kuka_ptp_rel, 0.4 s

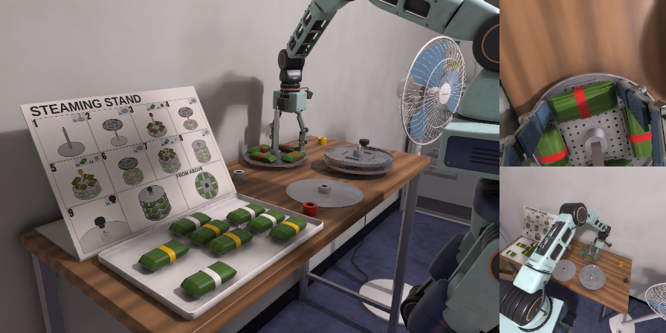R joints 7 61 -21 73 25 50 62, 604 -202 42, 0 0 -100, -99 10 0, 96. Torso joints 403. Base. Camera 11 917 379, 53 -79 -31, -83 -56 1

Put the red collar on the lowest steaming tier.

PTP_REL {A1 -2.37, A2 -7.39, A3 -0.64, A4 9.81, A5 -0.57, A6 -2.20, A7 -0.67}
